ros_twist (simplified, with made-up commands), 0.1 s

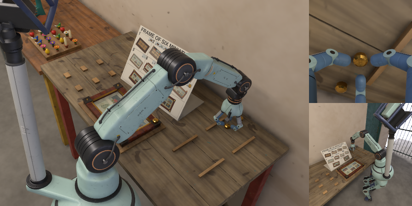R 426 -409 19, 0 1 -100, 60 80 1, 36, tips 0 -26 133, 23 13 132, -23 13 133. Base. Camera -608 -363 1075, 70 20 -69, 29 -96 1

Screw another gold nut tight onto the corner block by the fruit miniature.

twist: {linear: {x: 0.001, y: 0.003, z: -0.047}, angular: {x: 0.00, y: 0.00, z: 0.00}}
gripper: {position: 0.036}
thumb: {thumb_x: 0.000, thumb_y: 0.000, thumb_z: 0.000}
index: {index_x: 0.000, index_y: 0.000, index_z: 0.000}
middle: {middle_x: 0.000, middle_y: 0.000, middle_z: 0.000}
cmd_vel: {linear: {x: 0.000, y: 0.000}, angular: {z: 0.00}}
